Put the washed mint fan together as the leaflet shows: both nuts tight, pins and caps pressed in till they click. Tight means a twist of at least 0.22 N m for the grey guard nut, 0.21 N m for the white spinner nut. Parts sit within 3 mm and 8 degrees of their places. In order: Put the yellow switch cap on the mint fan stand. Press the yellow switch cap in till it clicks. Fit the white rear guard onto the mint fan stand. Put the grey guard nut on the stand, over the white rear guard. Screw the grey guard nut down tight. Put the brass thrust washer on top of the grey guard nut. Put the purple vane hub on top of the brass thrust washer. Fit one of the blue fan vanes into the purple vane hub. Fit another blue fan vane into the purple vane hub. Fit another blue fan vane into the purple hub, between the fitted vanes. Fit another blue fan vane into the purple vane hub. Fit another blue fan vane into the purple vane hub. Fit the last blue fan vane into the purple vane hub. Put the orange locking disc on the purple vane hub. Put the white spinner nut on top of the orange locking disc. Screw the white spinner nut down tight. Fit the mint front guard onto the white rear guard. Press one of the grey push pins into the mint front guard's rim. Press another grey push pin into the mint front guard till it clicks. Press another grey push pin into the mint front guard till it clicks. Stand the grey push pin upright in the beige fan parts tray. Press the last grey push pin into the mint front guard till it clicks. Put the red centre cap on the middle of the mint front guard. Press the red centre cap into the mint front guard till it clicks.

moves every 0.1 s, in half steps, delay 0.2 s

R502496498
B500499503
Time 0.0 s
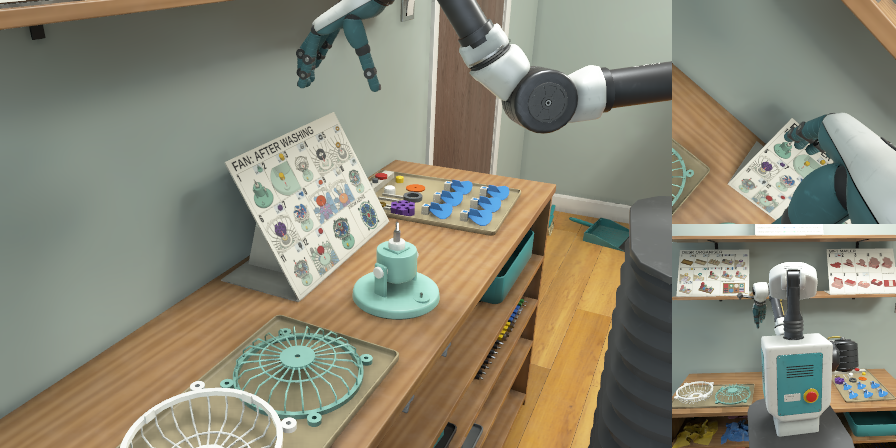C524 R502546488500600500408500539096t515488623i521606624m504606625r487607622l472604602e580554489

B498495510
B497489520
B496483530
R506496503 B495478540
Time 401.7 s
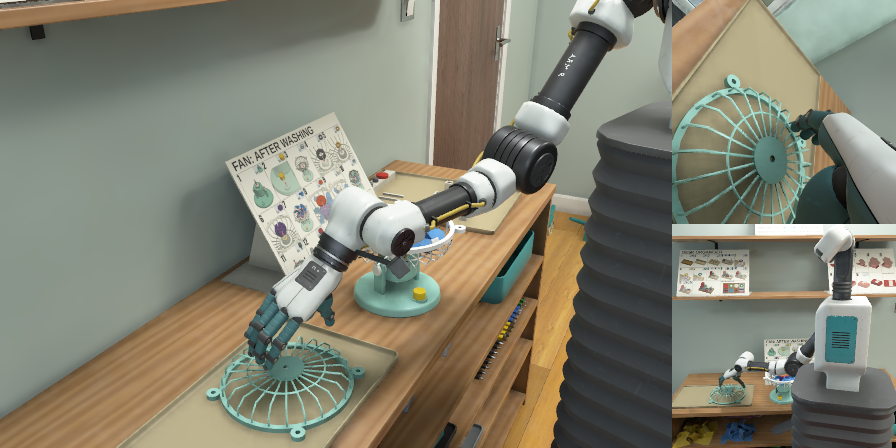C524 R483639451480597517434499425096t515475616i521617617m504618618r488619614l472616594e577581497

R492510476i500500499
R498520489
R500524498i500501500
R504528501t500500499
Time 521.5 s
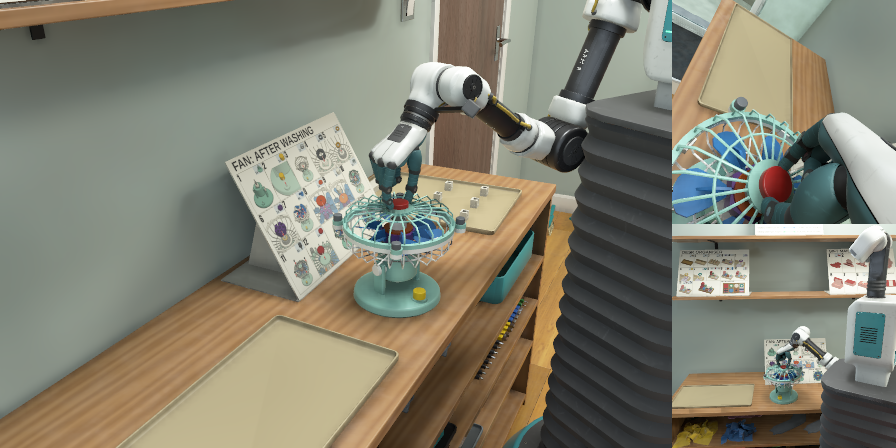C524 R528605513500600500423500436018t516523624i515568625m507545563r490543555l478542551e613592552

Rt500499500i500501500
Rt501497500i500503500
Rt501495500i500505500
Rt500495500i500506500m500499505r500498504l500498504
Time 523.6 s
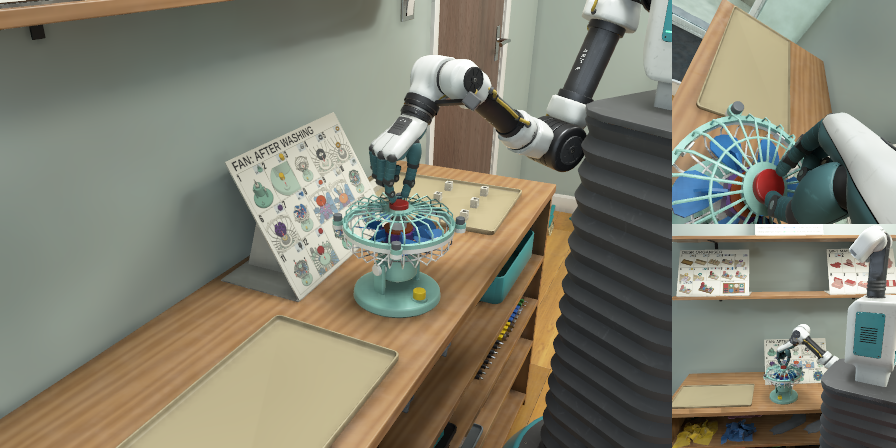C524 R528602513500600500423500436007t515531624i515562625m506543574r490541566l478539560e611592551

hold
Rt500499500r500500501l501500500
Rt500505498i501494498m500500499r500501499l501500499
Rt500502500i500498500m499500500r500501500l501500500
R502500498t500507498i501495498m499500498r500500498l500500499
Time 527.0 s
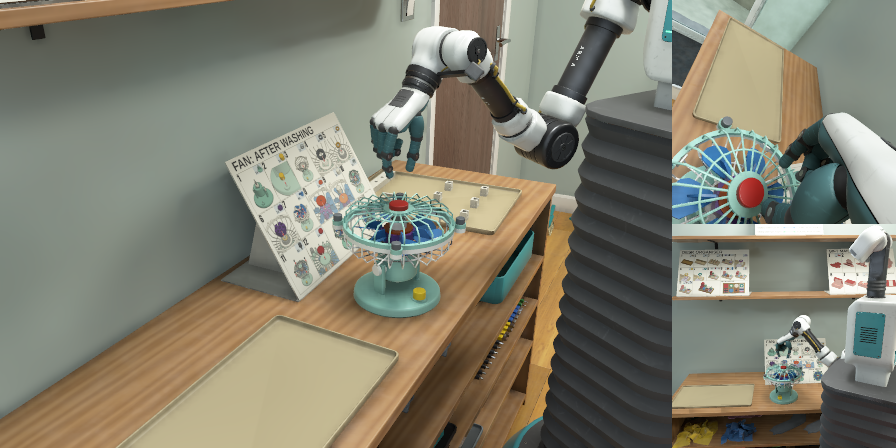C524 R528587513500600500423499436030t515516624i515578625m506543574r490540566l479539560e604589548

R502468498t500499500
R502468498
R502478498
hold
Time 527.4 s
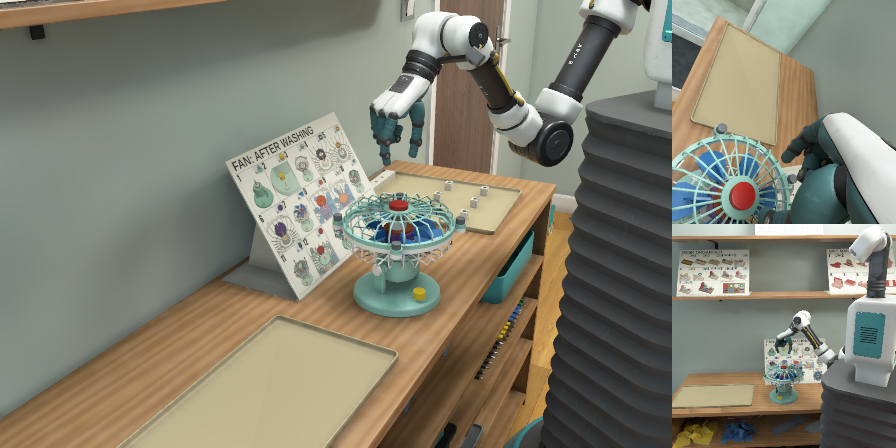C524 R528581513500600500423500436032t515514624i515579625m506543574r490540566l479539560e601587547

hold
hold
hold
hold
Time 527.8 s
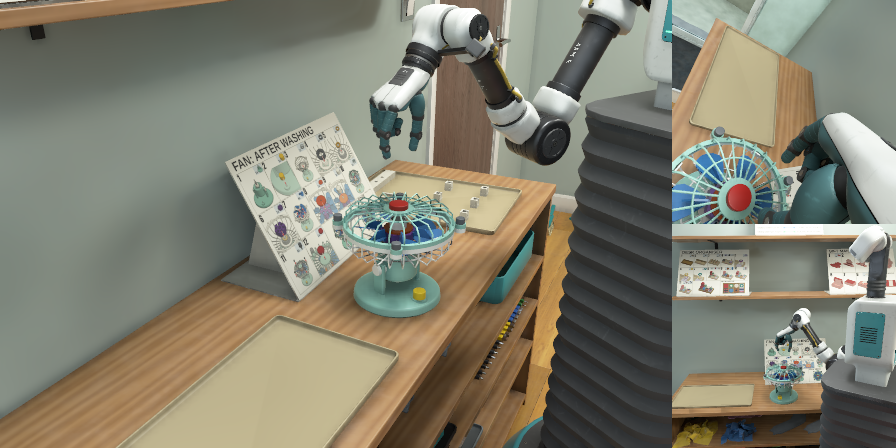C524 R528580513500600500423500436032t515514624i515579625m506543574r490540566l479539560e600586546

hold
hold
hold
hold
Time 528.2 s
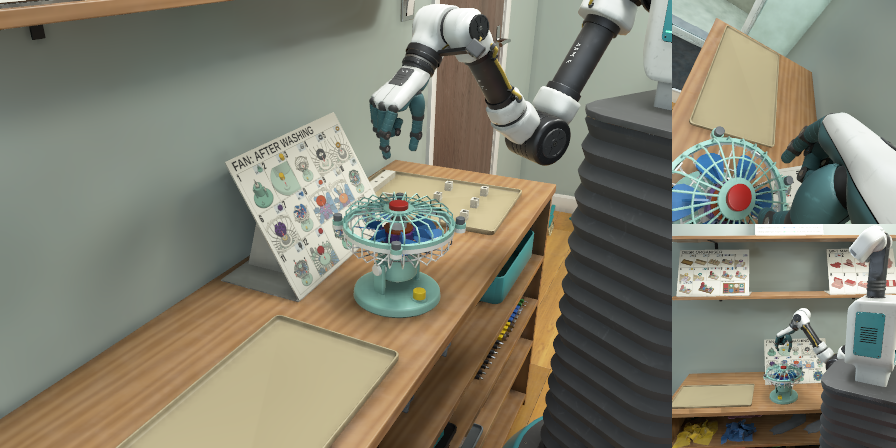C524 R528580513500600500423500436032t515514624i515579625m506543574r490540566l479539560e600586546

hold
hold
hold
hold
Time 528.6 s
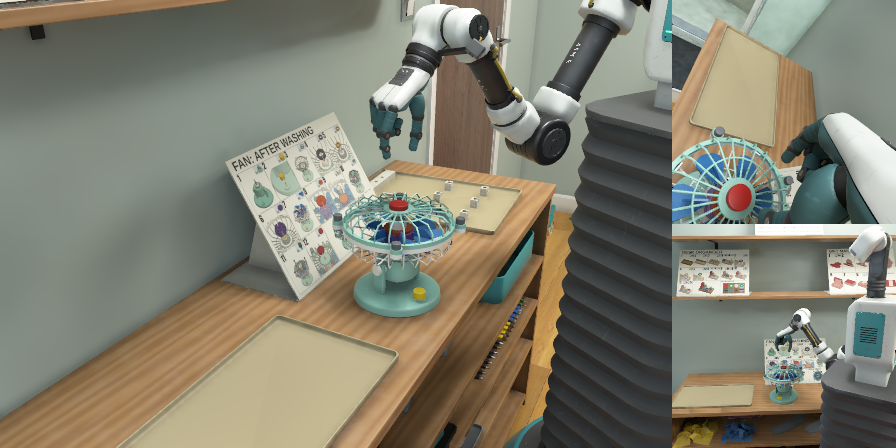C524 R528580513500600500423500436032t515514624i515579625m506543574r490540566l479539560e600586546

done
